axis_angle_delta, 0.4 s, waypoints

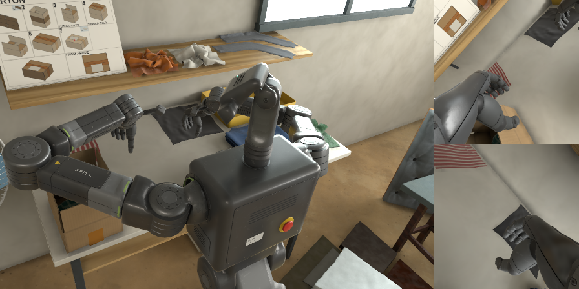R 590 -169 928, 0 0 -100, 96 27 0, 44, tips 15 17 124, 21 76 125, 4 76 125, -13 77 122, -27 79 109. L 465 150 1047, 0 0 -100, -98 17 0, 57, tips 15 -11 125, 21 -83 125, 4 -84 126, -13 -83 121, -28 -86 110. Base. Camera -490 480 1805, 65 -47 -60, -52 -85 10

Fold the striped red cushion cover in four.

right position: -0.1 -0.3 0.0; rotation: 0.98 -0.20 0.00 0.1; gripper: 4.4; thumb: 0.0 0.0 0.1; index: 0.0 0.0 0.0; middle: 0.0 0.0 0.0; little: 0.0 -0.1 0.0
left position: -0.2 -0.3 0.1; rotation: 0.96 -0.29 0.07 0.2; gripper: 5.8; thumb: 0.0 0.0 0.0; index: 0.0 0.0 0.0; middle: 0.0 0.0 0.0; ring: 0.0 0.0 0.0; little: 0.0 0.0 0.0
base: 1.3 3.4 3.0
